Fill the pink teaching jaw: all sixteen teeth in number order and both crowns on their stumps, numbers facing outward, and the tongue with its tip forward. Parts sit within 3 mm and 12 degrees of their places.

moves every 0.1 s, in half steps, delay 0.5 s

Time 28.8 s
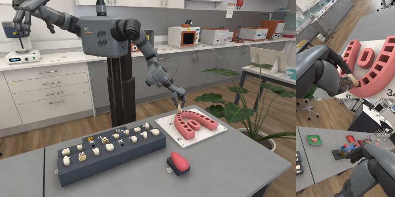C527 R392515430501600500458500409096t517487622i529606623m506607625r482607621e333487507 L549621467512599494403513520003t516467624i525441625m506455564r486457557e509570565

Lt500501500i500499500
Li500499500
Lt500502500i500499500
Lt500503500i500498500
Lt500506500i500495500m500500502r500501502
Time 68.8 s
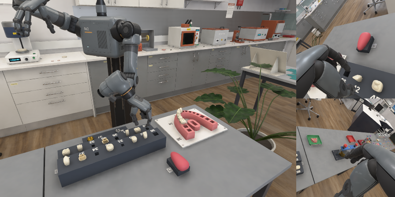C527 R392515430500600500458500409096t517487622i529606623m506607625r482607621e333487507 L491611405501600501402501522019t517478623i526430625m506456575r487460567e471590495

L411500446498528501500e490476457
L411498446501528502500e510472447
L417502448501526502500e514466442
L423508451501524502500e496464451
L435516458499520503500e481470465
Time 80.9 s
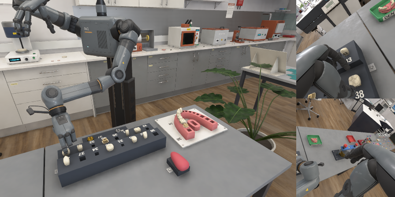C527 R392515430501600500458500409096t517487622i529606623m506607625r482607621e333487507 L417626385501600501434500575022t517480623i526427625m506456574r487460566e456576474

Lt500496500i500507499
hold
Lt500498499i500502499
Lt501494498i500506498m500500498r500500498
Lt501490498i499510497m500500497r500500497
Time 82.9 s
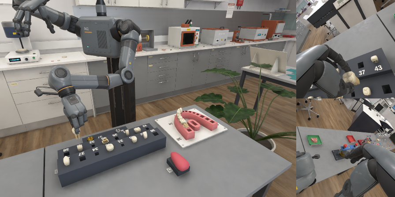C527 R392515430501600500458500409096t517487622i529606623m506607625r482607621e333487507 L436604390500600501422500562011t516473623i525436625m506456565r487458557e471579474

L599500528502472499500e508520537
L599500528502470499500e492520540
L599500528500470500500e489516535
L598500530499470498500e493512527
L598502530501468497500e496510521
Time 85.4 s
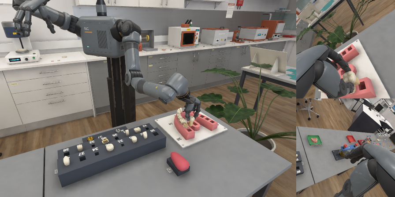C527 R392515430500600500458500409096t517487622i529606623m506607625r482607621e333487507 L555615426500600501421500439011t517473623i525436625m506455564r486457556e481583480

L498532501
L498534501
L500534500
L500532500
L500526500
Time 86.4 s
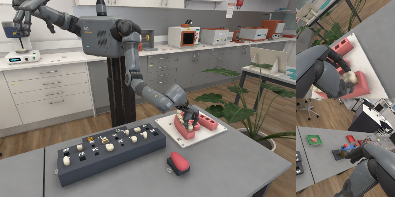C527 R392515430500600500458500409096t517487622i529606623m506607625r482607621e333487507 L555627426499600502420500440011t517473623i525436625m506455564r486457556e480584482

Lt500502500i500498500
Lt500505500i501494500m500500502r500501502
Lm500501505r500501505
Lm500500506r500501505
Li500498500m500500506r500501505
L501498502m500500506r500501505
L501484502r500501505
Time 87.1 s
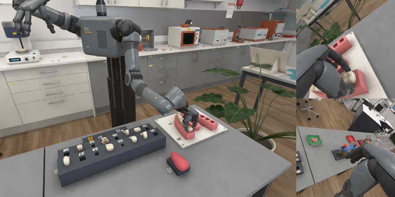C527 R392515430500600500458500409096t517487622i529606623m506607625r482607621e333487507 L555628426499600501420500440016t517476623i525433625m506455564r486457556e480584482

L498466501m500500503
L495442499500504500500
L488430500500508500500m500500501
L471444499500518500500
L451466497502530499500t500498501i500504500
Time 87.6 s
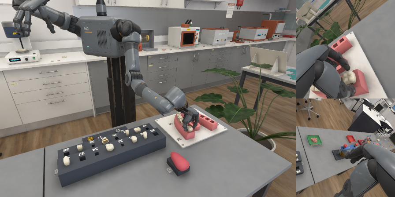C527 R392515430500600500458500409096t517487622i529606623m506607625r482607621e333487507 L555628426499600501420500440022t517480623i526428625m506456573r487459564e480584482

L443480495501534497500t500496501i499505500
L440490494499534498500t500495500
L440496494499536498500t500496499i499504499
L440500494502536499500t500498500i500501500
L441500496502534499500t500499500e480516545
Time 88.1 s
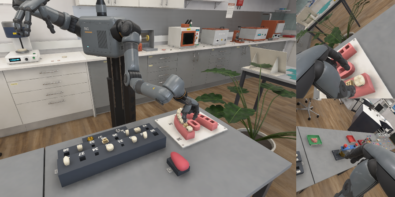C527 R392515430500600500458500409096t517487622i529606623m506607625r482607621e333487507 L550613426499600501414500449022t517480623i526428625m506456575r487459566e476586484

L439500495499534498500e500518554
L436500495499536498500e515518559
L436500495499536498500e524514555
L436502495499534498500e531510551
L433502494500534500500e537508545
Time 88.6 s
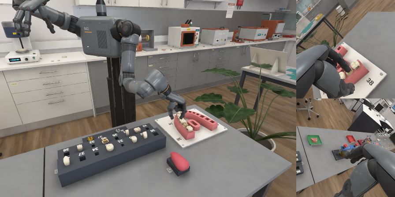C527 R392515430500600500458500409096t517487622i529606623m506607625r482607621e333487507 L534611424502600502402502481014t517475624i525433625m506456575r487459566e468590496

L431500495498536501500e541506541
L431500495498536501500e545502536
L430500493499534498500e550498528
L430500493499534498500e554494519
L429500494498536501500e554492512
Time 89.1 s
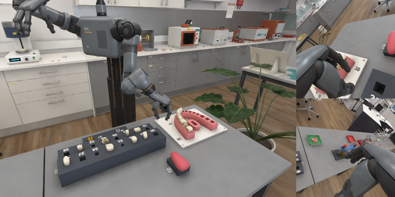C527 R392515430500600500458500409096t517487622i529606623m506607625r482607621e333487507 L516611422505600500401505514014t517474624i525433625m506456575r487459566e475594511

L426502494498536501500e540494508
L425508492498534501500e518498506
L428516493498532501500e506500506
L447530495498522501500e511498507
L470544497500512500500e516496507
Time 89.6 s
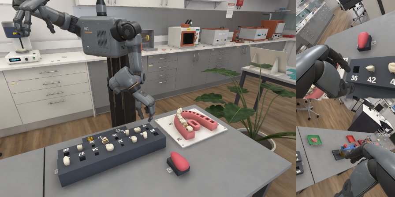C527 R392515430501600500458500409096t517487622i529606623m506607625r482607621e333487507 L497611420506600497412507547014t517474624i525433625m506456575r487459566e488593518

L489542497500506500500
L500532500
L501516502
L500504500
hold
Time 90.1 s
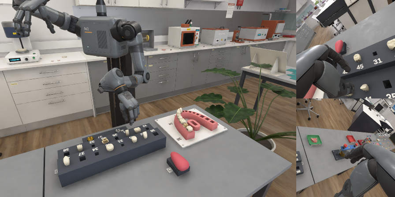C527 R391515430501600500458500409096t517487622i529606623m506607625r482607621e333487507 L479617418505600494427507568014t517474624i525433625m506456575r487459566e492592519

hold
L500512500
L501524502
L501530502
L500530500t500497500i500504500
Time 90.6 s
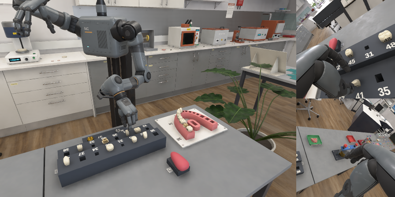C527 R392515430500600500458500409096t517487622i529606623m506607625r482607621e333487507 L478622418505600494429507570014t517474624i525433625m506456575r487459566e492592520

L498526501t500495500i499506500
L498518501i499506500
L501510502t500495500i499506500
Lt500496500i499506500
Lt500496500i499507500
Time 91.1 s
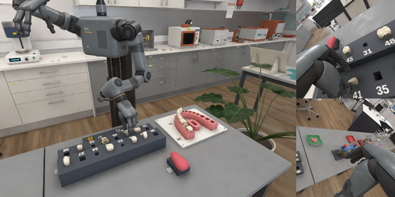C527 R392515430500600500458500409096t517487622i529606623m506607625r482607621e333487507 L478628418505600494429507570014t517474624i525433625m506456575r487459566e492592521

Lt500497499i499504498
L500500500t501493498i500508497m500500498r500500498
Lt501489497i499511495m500500497r500500497
L500496500
L500480500t502489497i499512496m500500497r500500497
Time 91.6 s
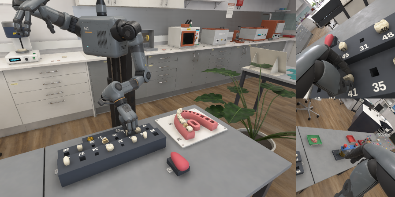C527 R392515430500600500458500409096t517487622i529606623m506607625r482607621e333487507 L478631418505600494429507570004t517469624i525441626m506456575r487459566e492592522

L500462500m500500497r500500497
L501438502t503489497m500500497e505500490
L506418499m500500497r500500497e507498481
L529412494500502500500e514496480
L558420491m500500497r500499497
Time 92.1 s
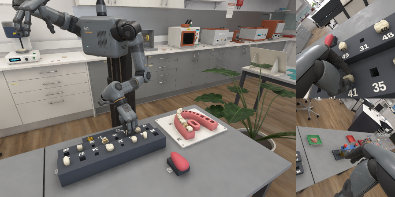C527 R392515430500600500458500409096t517487622i529606623m506607625r482607621e333487507 L478630418505600494429507570002t515468624i524442625m506456572r487459563e492592522

L584444491499504498500
L599468494499506498500m500500497r500499498
L607486503500506500500
L608496512500506500500e547480539
L605500523497506499500e546478549
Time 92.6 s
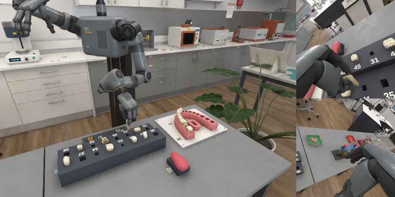C527 R391515430501600500458500409096t517487622i529606623m506607625r482607621e333487507 L483611417504600494429508570002t515467623i524442625m506456568r487459559e495592518

L603500531497506499500
L599500543499506498500
L594500555499506498500
L587500566500504500500
L578500574500504500500
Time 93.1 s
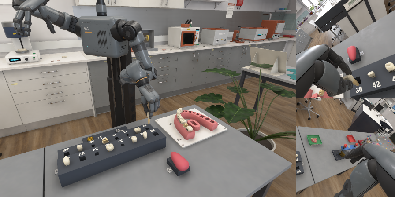C527 R392515430501600500458500409096t517487622i529606623m506607625r482607621e333487507 L511604418504600494433508574002t515467623i524442625m506456564r487458557e507587526

L569500582499504498500t504489497m500499499r500499500e504460587
L563500588499504498500
L556500592500504500500
L551502595500504500500
L543506598
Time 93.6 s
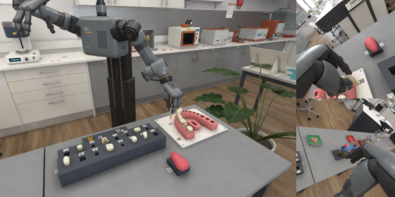C527 R392515430501600500458500409096t517487622i529606623m506607625r482607621e333487507 L537604433504600492438508578002t515467623i524442625m506456564r487458557e513580546

L536512593500502500500
L525526572
L515540544501502502500
L505542520
L500534504500500500500
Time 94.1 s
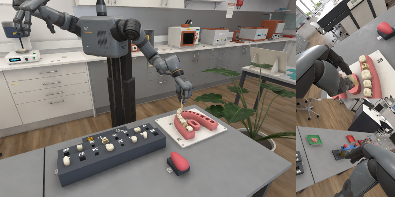C527 R392515430500600500458500409096t517487622i529606623m506607625r482607621e333487507 L553605459505600492441509580003t516468624i524442625m506455563r486457557e508567570

L499518498
L500506500
hold
hold
L500510500496500498500
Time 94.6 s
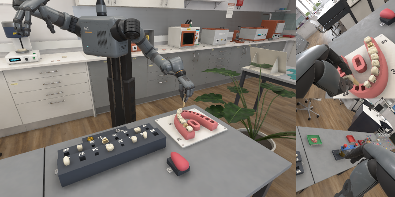C527 R392515431500600500458500409096t517487622i529606623m506607625r482607621e333487507 L557613473504600492442509581003t516468624i524442625m506455563r486457557e501563577

L500522500495500496500
L500530500
L500534500
L498534501
L498532501
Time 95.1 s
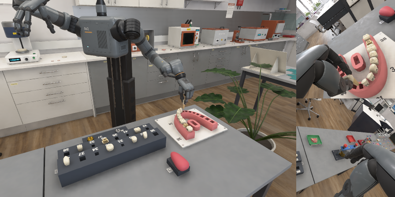C527 R392515431500600500458500409096t517487622i529606623m506607625r482607621e333487507 L557615472504600491442510581003t516468624i524442625m506455563r486457557e500564576

L500526500
L500520500t503492498i499509497
L500512500t501497499i500503499
Lt500501500i500499500
L500500500t500501500i500499500
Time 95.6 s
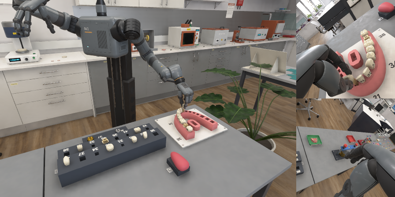C527 R392515430500600500458500409096t517487622i529606623m506607625r482607621e333487507 L557623473506599490442512581003t516468624i524442625m506455563r486457557e497567575

Lt500502500i500498500
Lt500502500i500498500
Lt500506500i501493500m500500502r500501501
L500498500i501493499m500501505r500501505
L500484500t501503500m500500506r500503506
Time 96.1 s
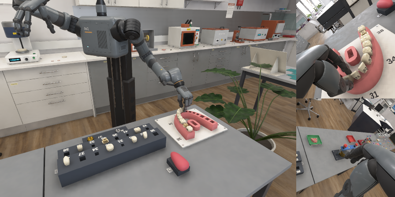C527 R392515430501600500458500409096t517487622i529606623m506607625r482607621e333487507 L557627473506599490442512581005t516469624i525441626m506455563r486457557e497568574

L500466500m500500506r500502507
L499446494m500500506r500501505
L494432483
L484444451500498500500i500501500m500501503r500500502
L474466420500496500500i500500501r500500501
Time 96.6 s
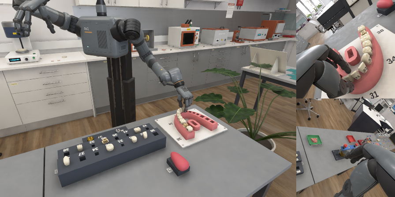C527 R392515430500600500458500409096t517487622i529606623m506607625r482607621e333487507 L557627473506599490442512581013t516475624i525434625m506456567r487458560e497568574

L467482403
L460494400501496502500i500499500m500500501e536540424
L455498403503496501500e534536421
L451498408502496499500e517538417
L445498414500494500500e505540415
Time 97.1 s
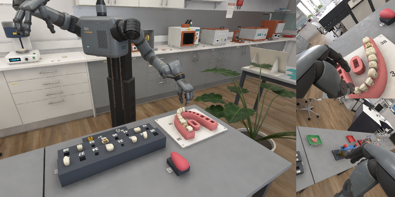C527 R392515431500600500458500409096t517487622i529606623m506607625r482607621e333487507 L555613465506599489441512580014t517475624i525433625m506456574r487460566e502570569

L439498415500494500500e497536415
L434498418500496500500
L429500422501494502500
L422500430501494502500
L418498438503494501500
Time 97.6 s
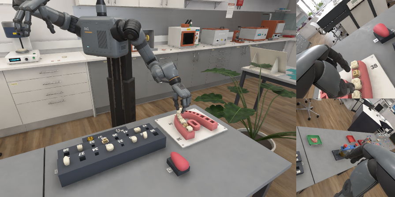C527 R392515430500600500458500409096t517487622i529606623m506607625r482607621e333487507 L543611438506599491438511578014t517475624i525432625m506456575r487460566e508581547

L414500447503492501500
L412502455500492500500
L419508467501494502500e470508458
L433512478501496502500
L457516487
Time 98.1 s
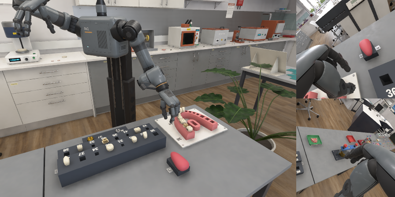C527 R392515430500600500458500409096t517487622i529606623m506607625r482607621e333487507 L524611417505600492434509574014t517475624i525432625m506456575r487460566e503589524

L476520496
L490514499
hold
hold
L501514502500498500500
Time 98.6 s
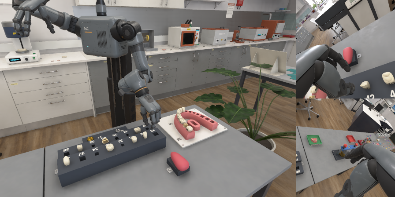C527 R391515430500600500458500409096t517487622i529606623m506607625r482607621e333487507 L502613407505600494429508570014t517475624i525432625m506456575r487460566e495591513

L501526502
L501532502
L500530500t500497500i500503500
L500526500t500495500i500505500
L500518500t500495500i500505500
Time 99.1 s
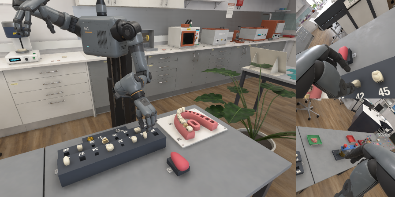C527 R392515430500600500458500409096t517487622i529606623m506607625r482607621e333487507 L501616406505600494429508570014t517475624i525432625m506456575r487460566e494592514

L500510500t500495500i500505500
Lt500496500i500505500
Lt500501500i500505500
Li500506500
Lt500496499i500503499m500500499
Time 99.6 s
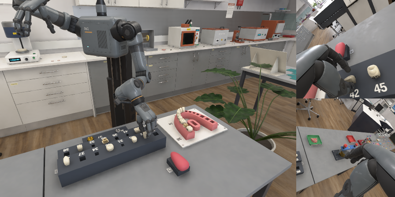C527 R392515430500600500458500409096t517487622i529606623m506607625r482607621e333487507 L501624406505600494429508570009t517471624i525435625m506456575r487460566e493592515

L500500500t501490498i500506498m500500497r500500498
L498498501t501486496i499509496r500500497
L498482501t501489497i499508497m500500497
L500462500t502490497i499509496m500500497r500500497
L503440501i499510497m500500497r500500497
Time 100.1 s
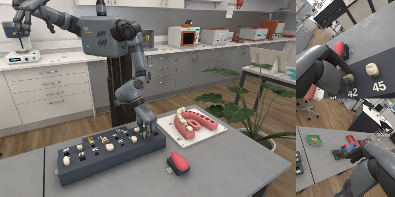C527 R392515430500600500458500409096t517487622i529606623m506607625r482607621e333487507 L501625406505600494429508570006t517471624i525441626m506456575r487460566e493592515

L511424503500502500500m500500497e513496483
L540428511500508500500t503490498m500500497r500500497e532492499
L569446521500516500500i499511496m500500497
L590468532500520500500m500500497r500499497
L595486541500522500500i499512495m500500497
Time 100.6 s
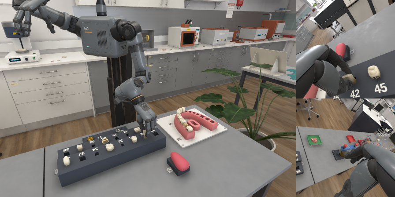C527 R392515430500600500458500409096t517487622i529606623m506607625r482607621e333487507 L501619406505600494429508570002t516467623i525441625m506456571r487460563e493592514

L594498550500522500500t503489497r500499498
L589500558497522499500
L582500565497520499500i499511496m500499499r500499499
L576500571500520500500
L573500577500518500500e526458585
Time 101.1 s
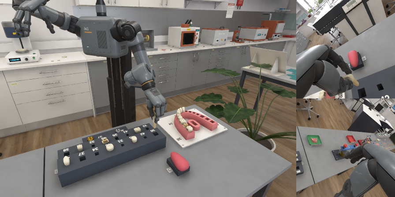C527 R392515430501600500458500409096t517487622i529606623m506607625r482607621e333487507 L517605412504600493438508578002t516467624i525441625m506456566r487459558e504588521

L567500583498516501500e518454587
L560500587498516501500
L554502589500514500500
L549502592500512500500
L546502594498512501500e482460570
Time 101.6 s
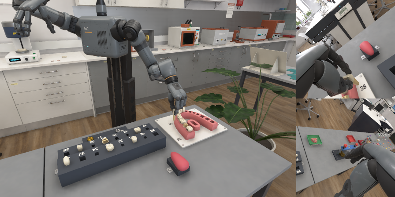C527 R392515430501600500458500409096t517487622i529606623m506607625r482607621e333487507 L540604430503600492455509589003t516467624i525441625m506455564r487458557e513580544

L541506594498512501500e467474558
L535512589500510500500e469474549
L524528567500508500500e479478534
L515540540
L506540517
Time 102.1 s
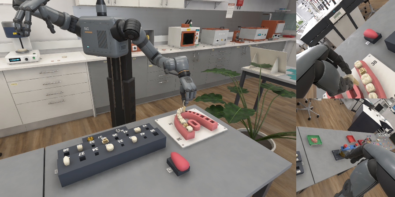C527 R392515430501600500458500409096t517487622i529606623m506607625r482607621e333487507 L555604454502600490468510594003t516467624i525441625m506455564r487458557e512567566

L500532504503500501500
L499518498
hold
hold
hold
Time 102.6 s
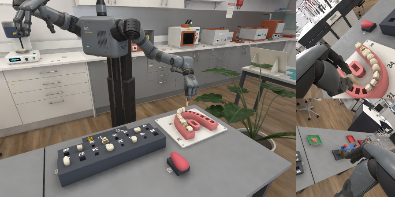C527 R392515431500600500458500409096t517487622i529606623m506607625r482607621e333487507 L562611473501599489475511596003t516467624i525441625m506455564r487458557e506563574

hold
L501512502
L501526502498500501500
L501534502
L501534502
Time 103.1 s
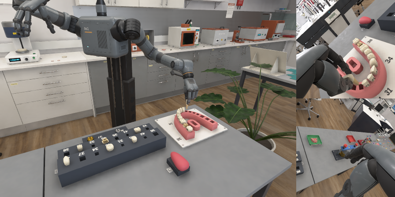C527 R392515430500600500458500409096t517487622i529606623m506607625r482607621e333487507 L562614473500600490475510596003t516467624i525441625m506455564r487458557e506564573

L500534500
L499532498
L500526500
L498518501t503491498i499508497r500499500
L500510500t501497499i500503499r500499500
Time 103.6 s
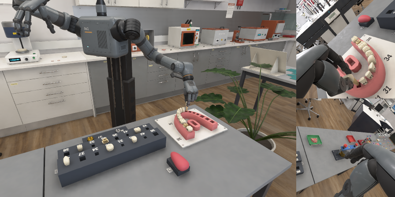C527 R392515430500600500458500409096t517487622i529606623m506607625r482607621e333487507 L562620473500599489475510596003t516467624i525441625m506455564r487458557e505566572

L500504500t500501500i500499500r500501500
Lt500501500i500499500r500501500
Lt500502500i500498500
Lt500503500i500498500
Lt500506500i500495500m500500502r500500502
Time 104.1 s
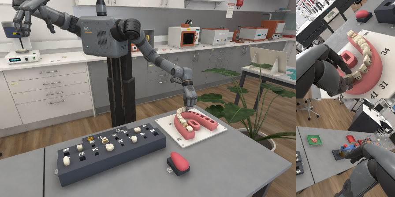C527 R392515430500600500458500409096t517487622i529606623m506607625r482607621e333487507 L562627473500599490475510596003t516468624i525441625m506455564r486457557e504568571

L500498500i501494500m500501505r500501505
L500484500t501503500m500502507r500501505
L500464500i500498500m500501507r500501506
L496444493m500500506r500501505
L490432483
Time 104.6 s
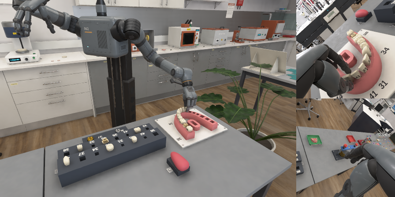C527 R392515430500600500458500409096t517487622i529606623m506607625r482607621e333487507 L562628473500599490475510596008t516471624i525438625m506455564r487458557e504568571

L471442457500498500500r500500502
L454464428502494499500t500501500i500499500m500500501
L442484413502494499500t500503500i500497500r500500501
L439494411500494500500
L437498412501494502500e511536442
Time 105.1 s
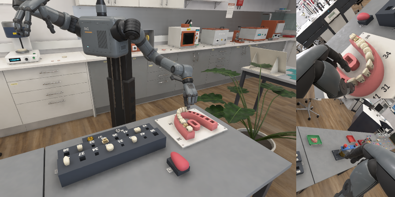C527 R392515430500600500458500409096t517487622i529606623m506607625r482607621e333487507 L562618472500599489475510596014t517475624i525433625m506457573r487460565e506565572

L435498413503494501500e516530438
L434498418502494499500e503538432
L432500420502492499500e490542426
L429500419502492499500
L425498419500494500500
